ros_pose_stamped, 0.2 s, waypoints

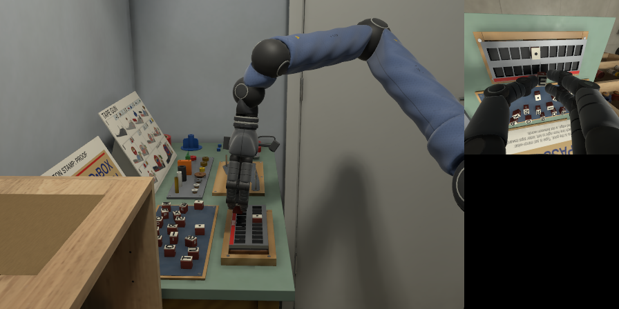R 525 -556 100, 16 14 -98, 44 87 19, 13, tips 0 -17 176, 15 18 178, -15 18 178. Base. Camera 875 383 523, -32 -90 -29, -94 34 -1
pose: {position: {x: 0.5248, y: -0.5563, z: 0.0998}, orientation: {x: 0.235, y: 0.966, z: 0.086, w: 0.061}}
gripper: {position: 0.0128}
thumb: {thumb_x: 0.0000, thumb_y: -0.0172, thumb_z: 0.1761}
index: {index_x: 0.0152, index_y: 0.0184, index_z: 0.1777}
middle: {middle_x: -0.0152, middle_y: 0.0178, middle_z: 0.1776}
base: {forward: 0.0000, left: 0.0000, turn_left: 0.000}

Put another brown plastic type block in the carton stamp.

pose: {position: {x: 0.5172, y: -0.5591, z: 0.0952}, orientation: {x: 0.200, y: 0.974, z: 0.089, w: 0.058}}
gripper: {position: 0.0000}
thumb: {thumb_x: 0.0000, thumb_y: -0.0107, thumb_z: 0.1737}
index: {index_x: 0.0152, index_y: 0.0138, index_z: 0.1761}
middle: {middle_x: -0.0152, middle_y: 0.0122, middle_z: 0.1755}
base: {forward: 0.0000, left: 0.0000, turn_left: 0.001}
